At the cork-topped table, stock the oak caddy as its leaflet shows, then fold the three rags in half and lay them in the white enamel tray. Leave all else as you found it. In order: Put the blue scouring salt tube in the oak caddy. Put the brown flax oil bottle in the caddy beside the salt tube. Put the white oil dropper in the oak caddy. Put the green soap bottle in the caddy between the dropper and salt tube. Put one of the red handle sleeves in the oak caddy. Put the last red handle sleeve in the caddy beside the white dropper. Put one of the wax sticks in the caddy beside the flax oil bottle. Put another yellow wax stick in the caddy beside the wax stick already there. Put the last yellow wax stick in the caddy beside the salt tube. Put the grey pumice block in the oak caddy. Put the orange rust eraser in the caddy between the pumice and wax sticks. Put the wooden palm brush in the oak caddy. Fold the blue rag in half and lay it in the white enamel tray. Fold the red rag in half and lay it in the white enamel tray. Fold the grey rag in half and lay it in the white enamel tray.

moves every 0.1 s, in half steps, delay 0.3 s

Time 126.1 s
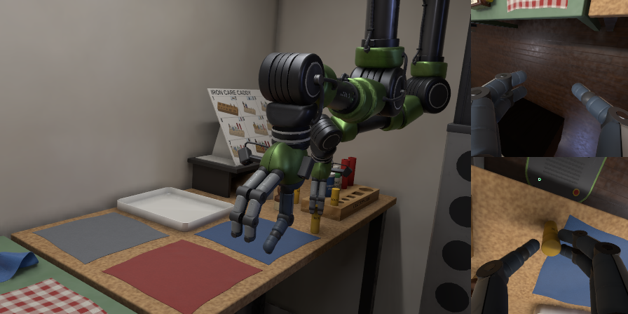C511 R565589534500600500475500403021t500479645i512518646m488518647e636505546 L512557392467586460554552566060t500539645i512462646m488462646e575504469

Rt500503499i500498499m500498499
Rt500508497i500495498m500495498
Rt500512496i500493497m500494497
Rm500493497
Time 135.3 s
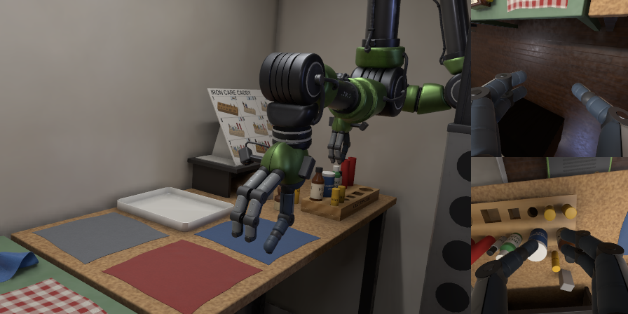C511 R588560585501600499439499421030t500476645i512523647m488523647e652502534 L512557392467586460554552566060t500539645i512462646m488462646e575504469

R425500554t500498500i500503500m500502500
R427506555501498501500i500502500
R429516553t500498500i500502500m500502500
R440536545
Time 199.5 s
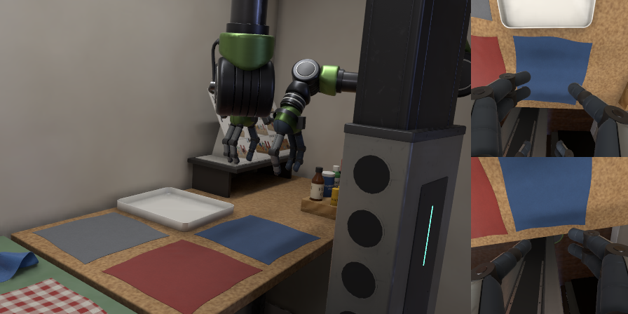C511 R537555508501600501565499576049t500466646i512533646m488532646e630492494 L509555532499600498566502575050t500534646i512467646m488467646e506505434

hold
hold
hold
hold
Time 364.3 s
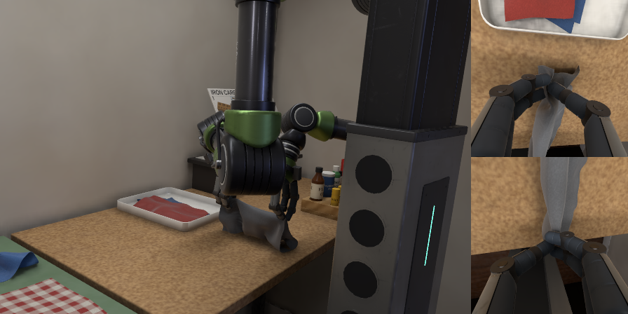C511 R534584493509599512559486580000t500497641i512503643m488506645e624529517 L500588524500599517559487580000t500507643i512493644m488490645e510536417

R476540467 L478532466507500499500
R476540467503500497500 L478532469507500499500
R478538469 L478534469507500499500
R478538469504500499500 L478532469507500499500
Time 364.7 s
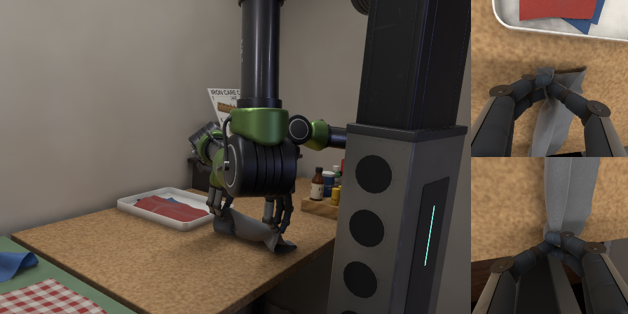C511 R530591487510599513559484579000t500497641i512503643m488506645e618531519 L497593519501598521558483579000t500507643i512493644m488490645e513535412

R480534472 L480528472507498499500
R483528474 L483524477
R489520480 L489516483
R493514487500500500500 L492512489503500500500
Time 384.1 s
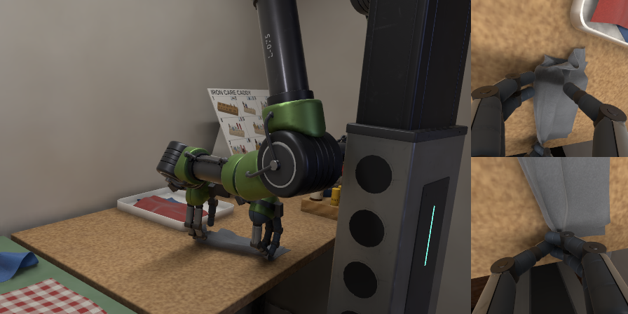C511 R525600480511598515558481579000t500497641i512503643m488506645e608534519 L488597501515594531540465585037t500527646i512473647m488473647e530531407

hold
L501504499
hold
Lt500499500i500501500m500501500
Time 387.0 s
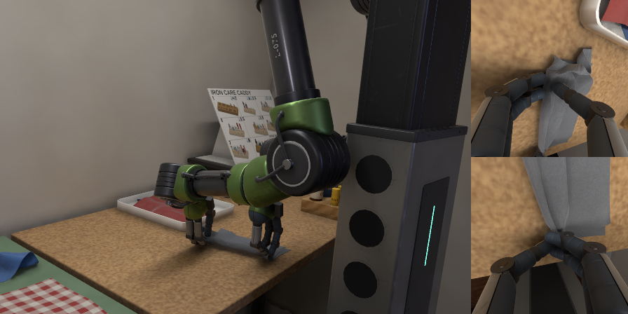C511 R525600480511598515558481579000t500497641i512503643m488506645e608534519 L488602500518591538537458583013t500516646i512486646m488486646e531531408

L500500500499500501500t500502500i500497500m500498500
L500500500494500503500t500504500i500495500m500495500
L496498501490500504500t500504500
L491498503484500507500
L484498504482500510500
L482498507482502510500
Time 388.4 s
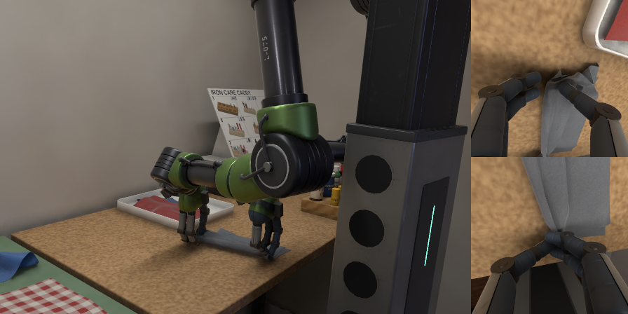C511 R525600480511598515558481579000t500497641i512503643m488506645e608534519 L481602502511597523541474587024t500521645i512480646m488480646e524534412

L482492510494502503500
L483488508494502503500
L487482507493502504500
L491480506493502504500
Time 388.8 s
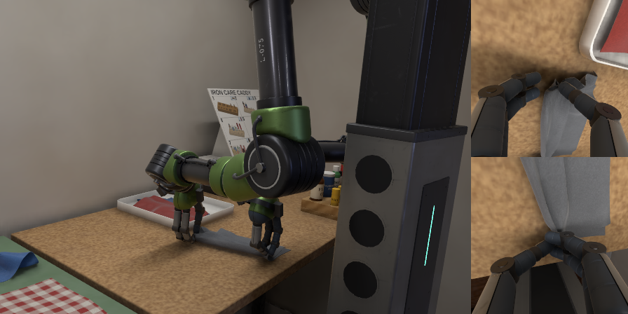C511 R525600480511598515558481579000t500497641i512503643m488506645e608534519 L478601504510597521543476587024t500521645i512480646m488480646e522535415

L494480506493500504500
L497482503493500504500
L499486501494500503500
hold
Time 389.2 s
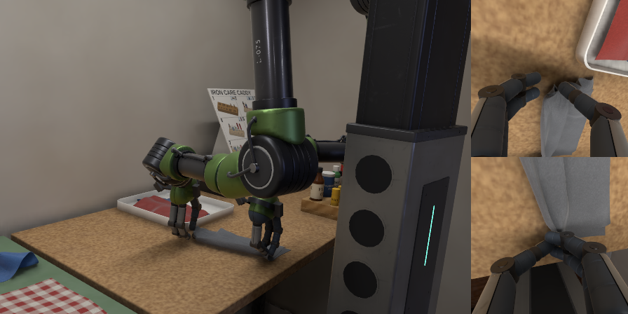C511 R525600480511598515558481579000t500497641i512503643m488506645e608534519 L476599505509598517544481588024t500521645i512480646m488480646e520535416

L500494500
hold
hold
hold
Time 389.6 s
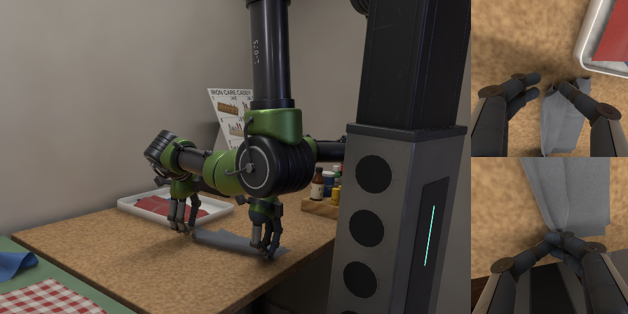C511 R525600480511598515558481579000t500497641i512503643m488506645e608534519 L475597505507599514544484588024t500521645i512480646m488480646e519536416

L503500497499500501500t500502500i500498500m500499500
L506500497t500503500i500497500m500497500
L513498496496498501500i500497500
L518496496494498503500t500503500i500496500m500497500
L526494495493498504500
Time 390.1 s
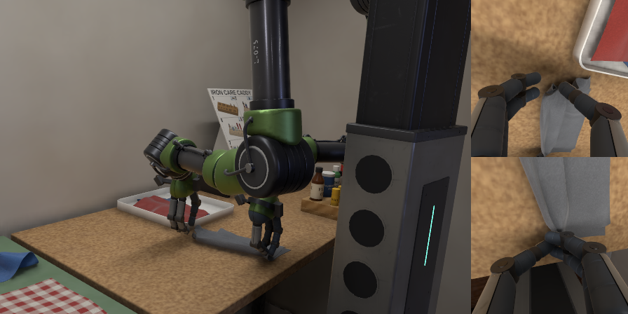C511 R525600480511598515558481579000t500497641i512503643m488506645e608534519 L475597505507599514544485588026t500522645i512479646m488479646e519536416

L533494493491498506500t500503500i500497500m500497500
L537494492490496504500
L537494492490496504500t500503500i500497500m500497500
L533494493490496504500
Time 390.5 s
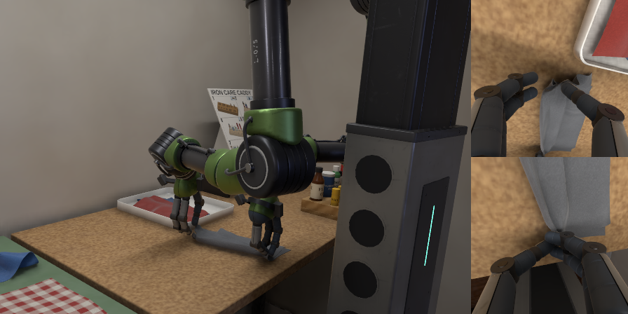C511 R525600480511598515558481579000t500497641i512503643m488506645e608534519 L478596504505599511543488589032t500525645i512476646m488476646e519535414

L528494495493498504500t500503500i500497500m500497500
L520496497
L514498497496500501500
hold
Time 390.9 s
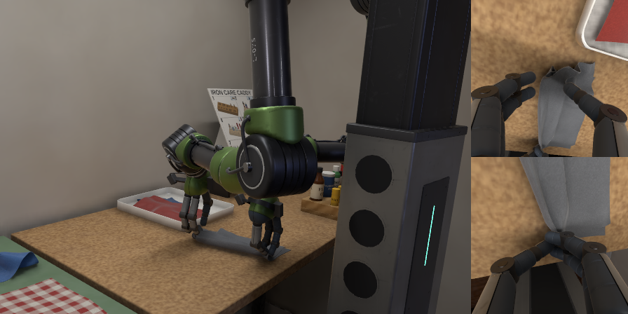C511 R525600480511598515558481579000t500497641i512503643m488506645e608534519 L484595503502600505542495591039t500529646i512472646m488473647e518534410

hold
hold
hold
L501500499503500500500t500498500i500501500m500502500
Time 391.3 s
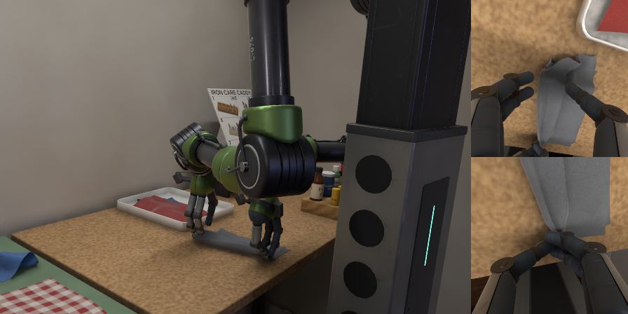C511 R525600480511598515558481579000t500497641i512503643m488506645e608534519 L486595503501600503542497591042t500530646i512471647m488471647e518534409

L501502499t500491498i500506499m500506499
L501506496504500499500t500497500i500502500m500502500
L501512496506500497500t500491497i500508498m500507498
L501518493507502496500t500502501i500500501m500500501
L504520493507502496500i500499501m500499501
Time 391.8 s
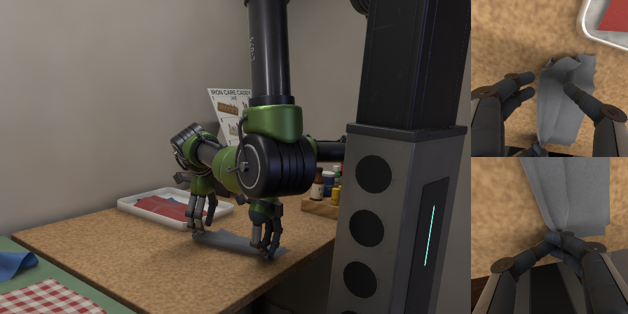C511 R525600480511598515558481579000t500497641i512503643m488506645e608534519 L486595503502600504542496591033t500525645i512474646m488475646e518534409

L504524493509502497500
L503524494509502497500i500499500m500499500
L503522494
L501518496
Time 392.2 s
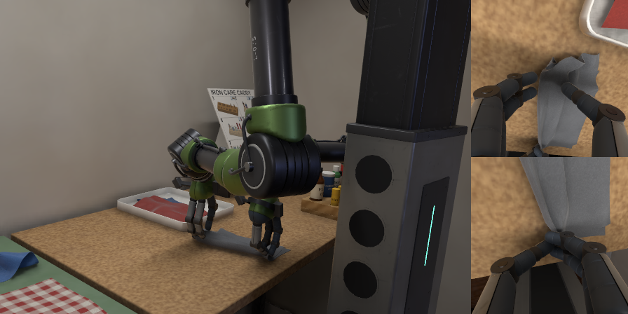C511 R525600480511598515558481579000t500497641i512503643m488506645e608534519 L486598502504600508542491590034t500526645i512475647m488475647e520534408

L501512499501500499500
L501508499
hold
L501502499
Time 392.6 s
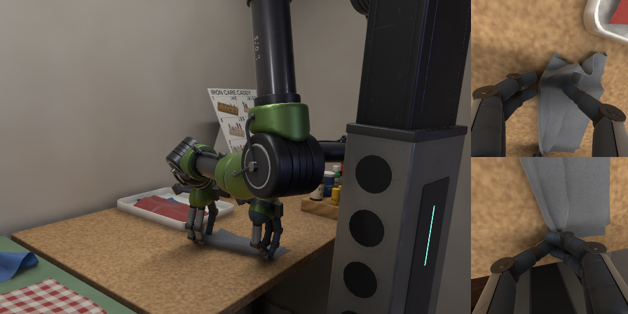C511 R525600480511598515558481579000t500497641i512503643m488506645e608534519 L487602501505599511543488590035t500526646i512475647m488475647e521533408

hold
Lt500498500i500501500m500502500
L500500500t500494498i500505499m500505499
Lt500497500i500502500m500502500
Lt500494498i500505499m500505499
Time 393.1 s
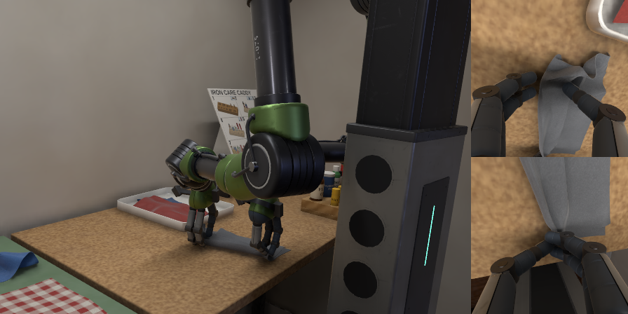C511 R525600480511598515558481579000t500497641i512503643m488506645e608534519 L487602501505599511543488590034t500526646i512475647m488475647e521533408

Lt500500501i500501500m500501500
Lt500495499i500505499m500505499
Lt500501501i500500501m500500501
Lt500494498i500505499m500505499
Lt500487495i500510497m500510497
Li500511496m500511496
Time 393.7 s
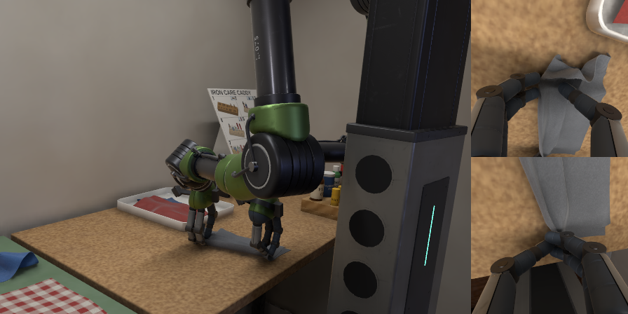C511 R525600480511598515558481579000t500497641i512503643m488506645e608534519 L487602501505599511543488590022t500519645i512480646m488481646e521534408

Lt500489496i500510497m500510497
Lt500495499i500505499m500505499
hold
Lt500498500i500503500
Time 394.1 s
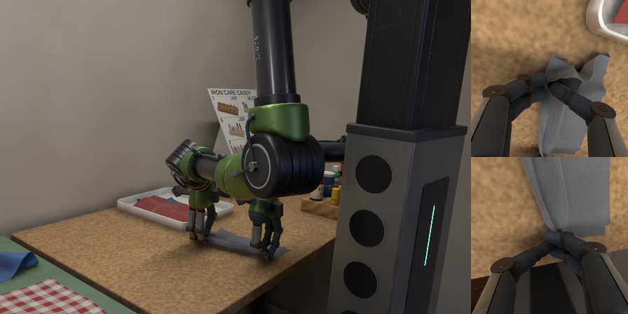C511 R525600480511598515558481579000t500497641i512503643m488506645e608534519 L487602501505599511543488590001t500508640i512489643m488490643e521534408

Lt500499501i500502500m500501501
Lt500501501i500500501m500500501
Lt500502502m500499502
Lt500503502i500499501m500499501
Lt500503502m500499501
hold
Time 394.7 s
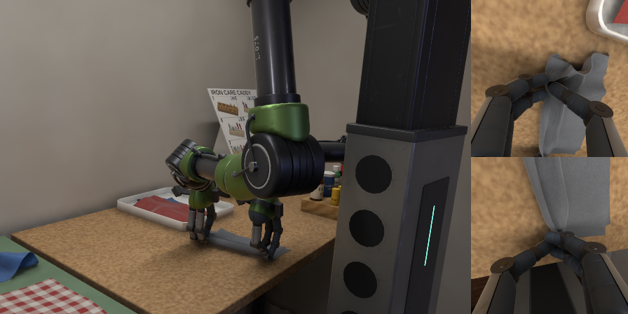C511 R525600480511598515558481579000t500497641i512503643m488506645e608534519 L487602501505599511543488590004t500510644i512489645m488489645e521534408

Li500499501m500499501
Lt500501501
hold
Lt500496499i500504499m500503499
Lt500492497i500507498m500507498
L501502499t500487494i500511496m500511496
Lt500486493i500512495m500512495
Lt500485492i500513494m500513494
L500502500t500485492i500514494
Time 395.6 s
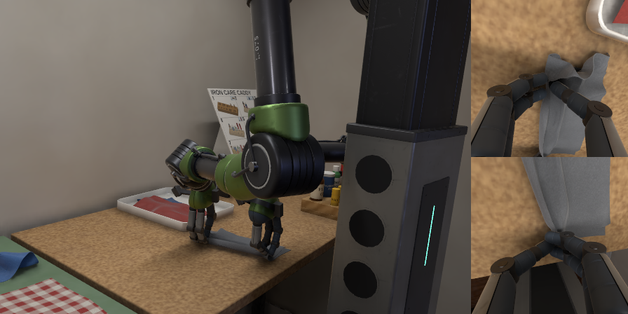C511 R525600480511598515558481579000t500497641i512503643m488506645e608534519 L487602501505599511543488590000t500508643i512491646m488492645e521534408

hold
hold
hold
hold
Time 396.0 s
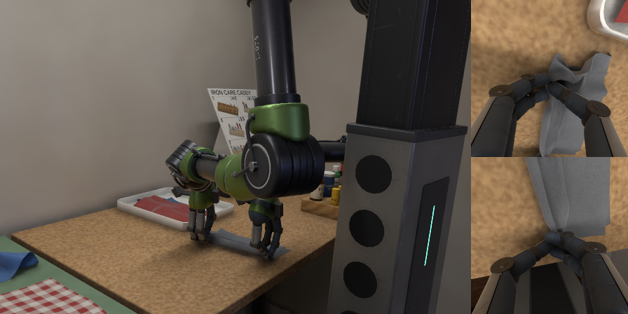C511 R525600480511598515558481579000t500497641i512503643m488506645e608534519 L487603501505599511543488590000t500507643i512492645m488493645e521534408

hold
R500498500 L501496501
R500494500 L501494501
R501488501499500501500 L501486501499500501500
R501484501 L503482503497502503500
R503478503497498503500 L503472503496502504500
R503470503494498503500 L504468504494504506500
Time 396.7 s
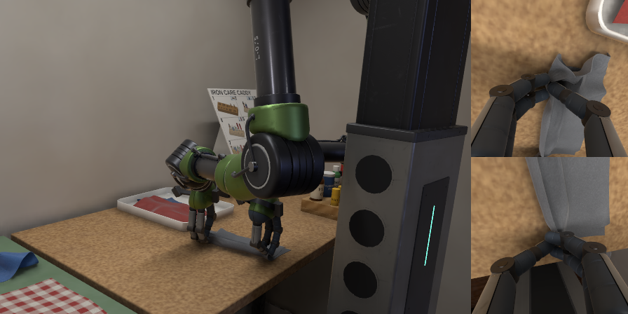C511 R525600480511598515558481579000t500497641i512503643m488506645e608534519 L487602502505599510543488590000t500507643i512492645m488493645e521534408

R503466503494498503500 L504462504494504506500
R501464501494498503500 L504462504494504506500
R501464501496498504500 L503460506496504504500
R501464501496498504500 L503460506497504506500
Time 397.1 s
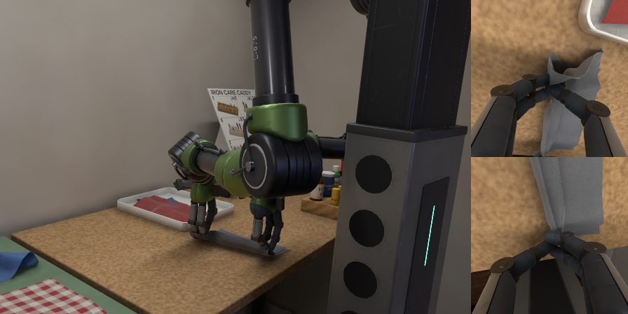C511 R525595480509599513558484580000t500497641i512503643m488506645e610534519 L487597502503600508545492589000t500506642i512494645m488493645e520534407

R501464501494498503500 L501460504497504506500
R501464501 L503460503497504506500
R500462500494500503500 L503460503499506504500
R500462500 L503460503499506504500
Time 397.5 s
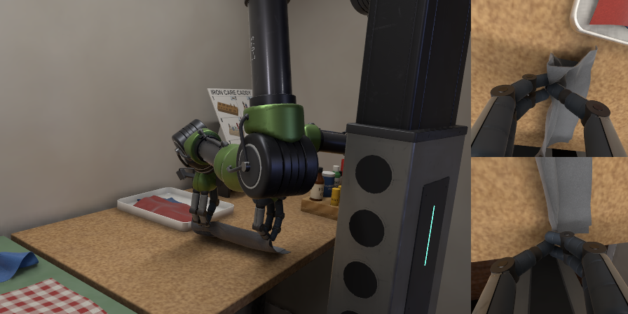C511 R525590481507599510557488581000t500497641i512503643m488506645e612533519 L487591503500600506547495588000t500506642i512494645m488493645e518534408

R500462500496498504500 L503460503499506504500
R500462500496498504500 L503460503499504504500
R500462500496498504500 L503460503499504504500
R500462500 L503460503499504504500
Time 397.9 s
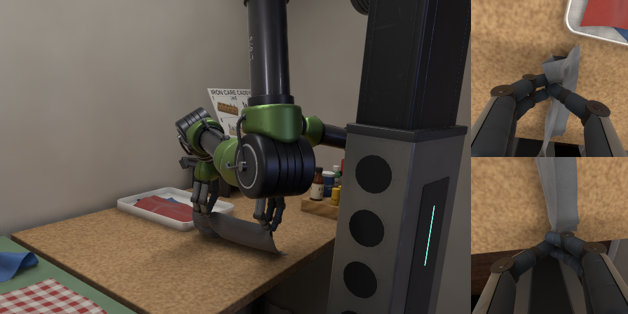C511 R525584481506600507557491581000t500497641i512503643m488506645e613533518 L488584504497600505550497587000t500506642i512494645m488493645e517534408

R500462500496498501500 L501460501499504504500
R500462500496498501500 L501460501499504504500
R500462500 L501460501
R500462500497500503500 L503460503500504503500
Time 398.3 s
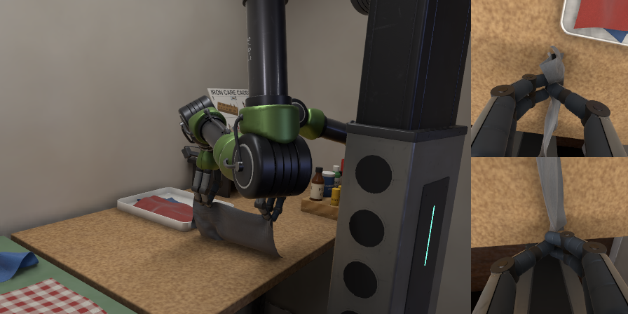C511 R525577481504600505557494582000t500497641i512503643m488506645e614532518 L488578504495600504552499586000t500506642i512494645m488493645e516534409

R500462500 L501460501501502504500
R500462500497498503500 L501460501501502504500
R500462500 L501460501500502503500
R499462499 L501460501500504503500
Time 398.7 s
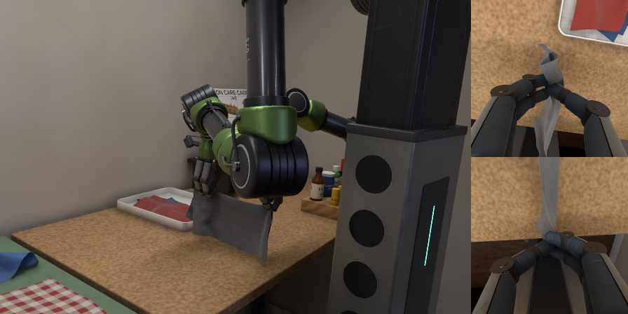C511 R525571481502600503556496583000t500497641i512503643m488506645e614533517 L488571505493600504553500585000t500506642i512494645m488493645e515535410

R499466499 L501464501
R499470499499500501500 L501470501500502503500
R500480500 L501478499
R501486499 L501486499
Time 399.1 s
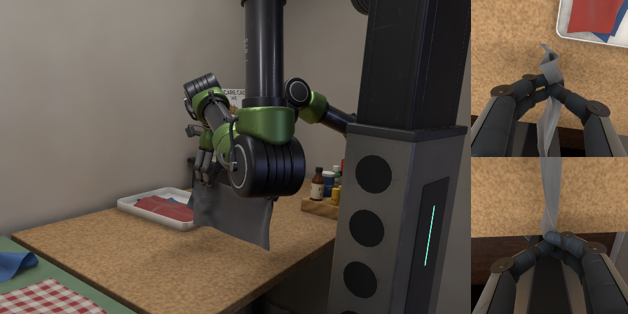C511 R524565481501600502556497583000t500497641i512503643m488506645e613533517 L488565505491600505554501584000t500506642i512494645m488493645e514535411

hold
R501496499
hold
hold
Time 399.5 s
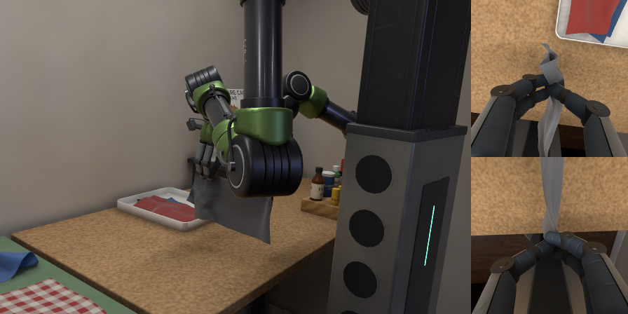C511 R524562481501600502556498583000t500497641i512503643m488506645e613533516 L488562505490599505555502584000t500506642i512494645m488493645e514535412

hold
hold
hold
hold
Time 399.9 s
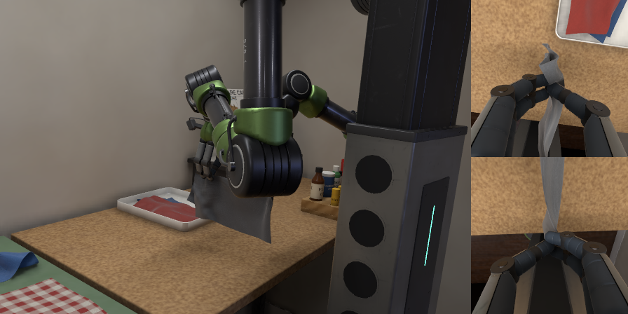C511 R524562481501600502556498583000t500497641i512503643m488506645e612533516 L488562505490599504555502584000t500506642i512494645m488493645e514535412

hold
hold
R500500503 L500498503
R497500508 L497498508
R494500517 L496498518
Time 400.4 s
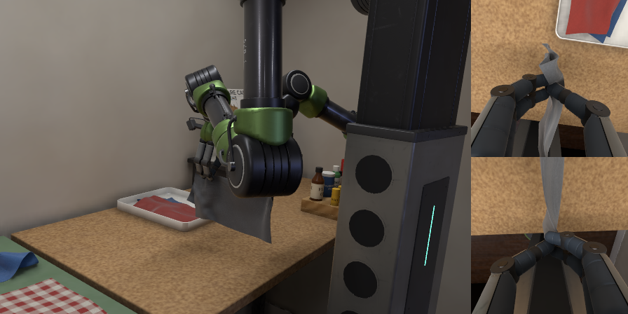C511 R524562481501600502556498583000t500497641i512503643m488506645e612533516 L488562505490599504555502584000t500506642i512494645m488493645e514535412

R490500527 L491500528500502500500
R487500538 L487500541
R483500548 L483500551
R481498555 L481498558
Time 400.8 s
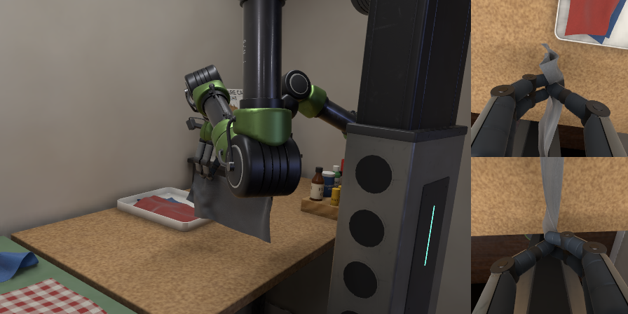C511 R524562483501600502556498583000t500497641i512503643m488506645e612533515 L488562507490599504555502584000t500506642i512494645m488493645e513536415

R478498558500502500500 L481498558
R480498559 L480498559501502501500
R481498558 L480498559
R481500558 L481498561
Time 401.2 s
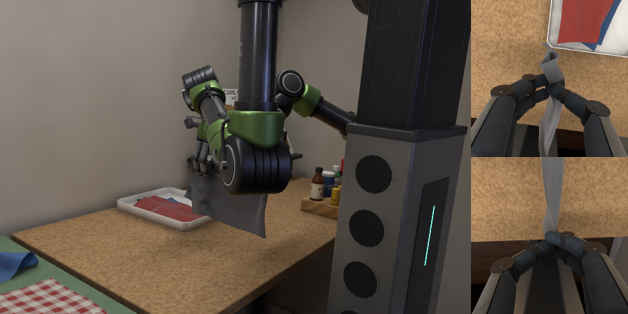C511 R521562490501600501556498583000t500497641i512503643m488506645e611534510 L485562515491599504555502583000t500506642i512494645m488493645e509537424

R480500556 L483498559
R480500556500502500500 L483498559500502500500
R480498556 L481498558
R480498556 L480498559
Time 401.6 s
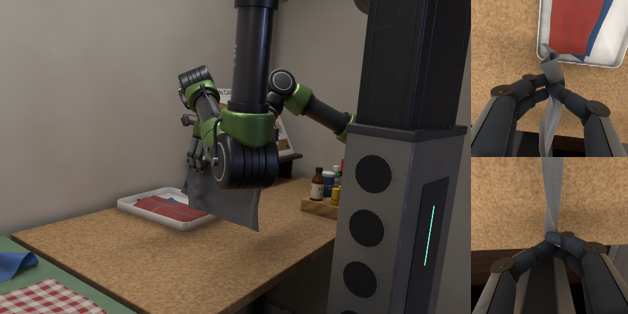C511 R517562501501600501556498583000t500497641i512503643m488506645e607535506 L481562526490599505556502583000t500506642i512494645m488493645e505538434

R481498558503502500500 L481498558
R480498556 L481498558
R481498558 L481498558
R480498556 L481498558501502501500
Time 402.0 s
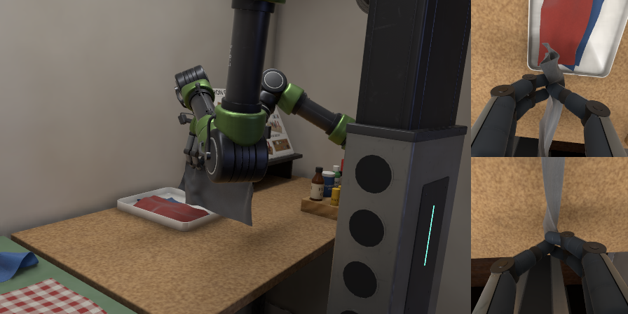C511 R514562510501600501557499582000t500497641i512503643m488506645e601536505 L478562535490599504557502582000t500506642i512494645m488493645e502537443

R481498558500502500500 L480498559
R480500556 L481498561
R480500556 L483498559501502499500
R480498556 L481498558
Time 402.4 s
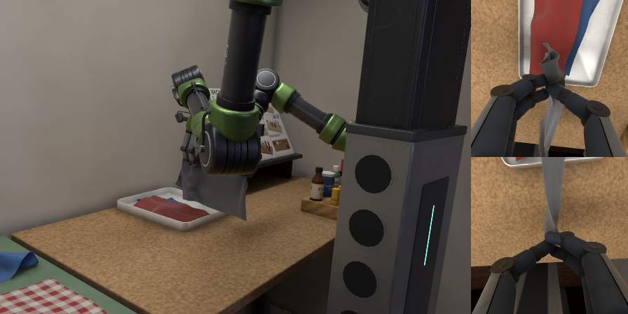C511 R510562519501600501558498582000t500497641i512503643m488506645e595537505 L475562544490599504557502582000t500506642i512494645m488493645e498535452

R480498556 L481498558
R481498558 L481498558
R481498558503502500500 L481498558501502501500
R480498556 L481498558
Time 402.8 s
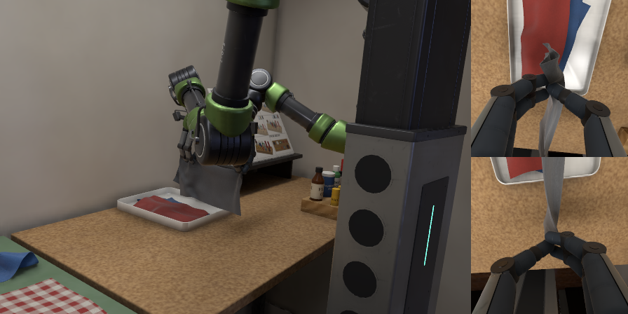C511 R507562529501600501558499581000t500497641i512503643m488506645e588538507 L471562554491599505558502581000t500506642i512494645m488493645e495532461

R480498556500502500500 L481498558
R480498556500502500500 L481498558500502500500
R480498556 L481498558
R480498556 L480496559
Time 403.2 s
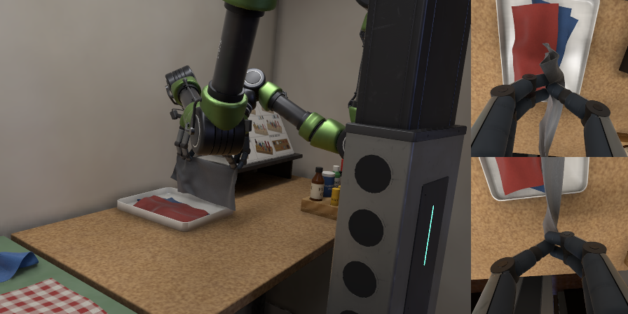C511 R503562538501600502559498581000t500497641i512503643m488506645e581538511 L468562564490599505559502581000t500506642i512494645m488493645e492528470

R480498556 L481498558
R480502556501502501500 L481500558
R480506556 L481504558501502501500
R481510555 L483508556
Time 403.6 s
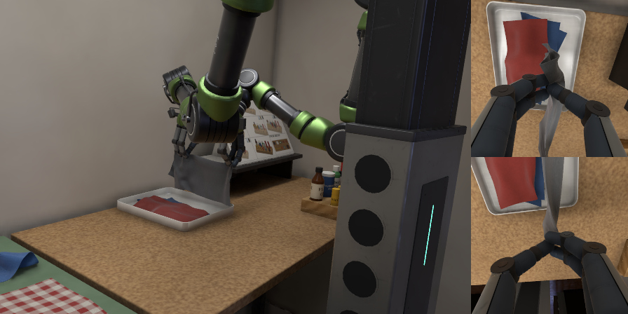C511 R500562548501600501559498581000t500497641i512503643m488506645e575537516 L464562574491599504559502581000t500506642i512494645m488493645e489523479

R483512554501502499500 L483514554
R484514547 L484516547503502500500
R486514537 L487516538
R491510525 L491512525
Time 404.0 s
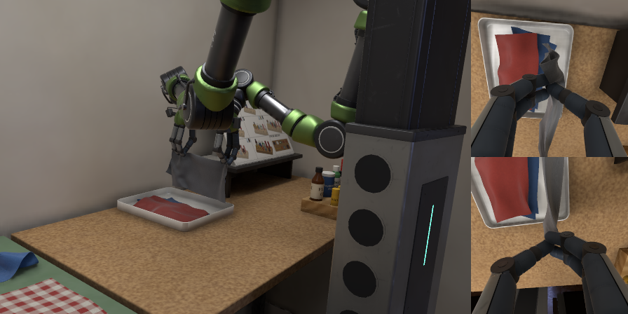C511 R496564559501600501560498580000t500497641i512503643m488506645e570536521 L461564585490599505560502580000t500506642i512494645m488493645e486516487

R494506514 L496506516
R497502506 L499502507
R499500501
hold
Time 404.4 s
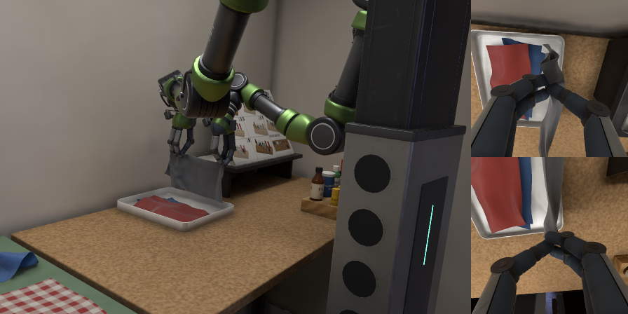C511 R494566564502600501560498580000t500497641i512503643m488506645e567535524 L459566590491599505560502580000t500506642i512494645m488493645e484512492

hold
hold
L500498497
hold
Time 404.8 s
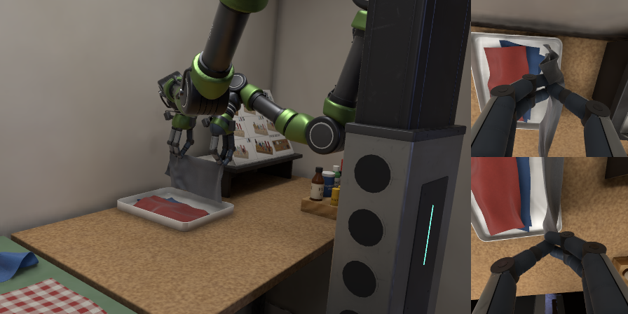C511 R494566565502600502560498580000t500497641i512503643m488506645e567535524 L459567591490599506560501580000t500506642i512494645m488493645e484511493

R501498496 L500496494
R500498494499502501500
hold
hold
R501498499500500500500
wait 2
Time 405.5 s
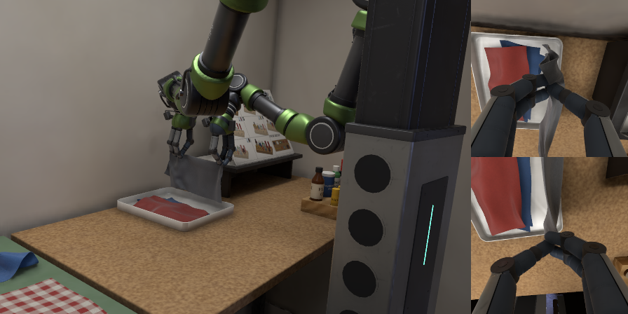C511 R494566564501600501561499579000t500497641i512503643m488506645e567535524 L459566591490599506560501580000t500506642i512494645m488493645e484511492

hold
hold
R500500497 L500500497
R499504496 L499502496
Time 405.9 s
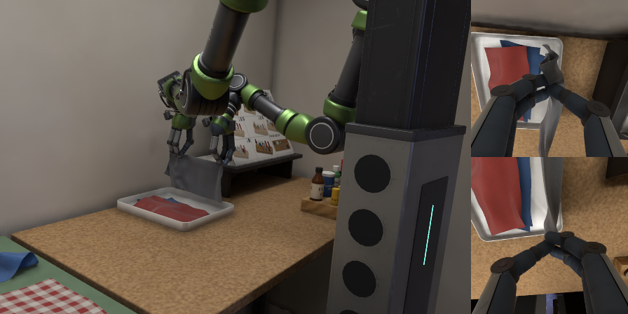C511 R494566564501600501561499579000t500497641i512503643m488506645e567535524 L459566591490599506560501580000t500506642i512494645m488493645e484511492

R499508493501500499500 L497508494
R496514490 L496512490501500499500
R494518489504500499500 L494518489
R492522486504500499500 L492522486503500497500
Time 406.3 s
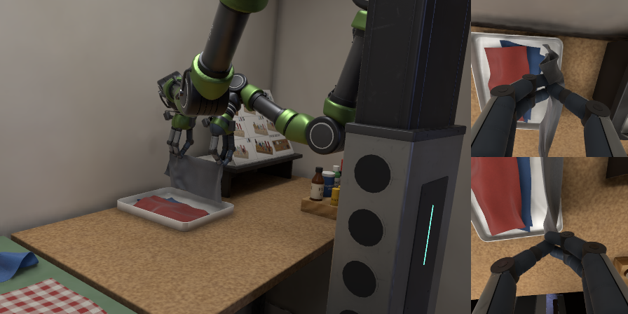C511 R493567564501600501561498579000t500497641i512503643m488506645e567535524 L458567591490599506560501580000t500506642i512494645m488493645e484511492

R490524484504500499500 L489524483503500497500
R490526482504500496500 L487524482504500496500
R487524479 L487522482504500496500
R486522477506500497500 L487520479506500497500
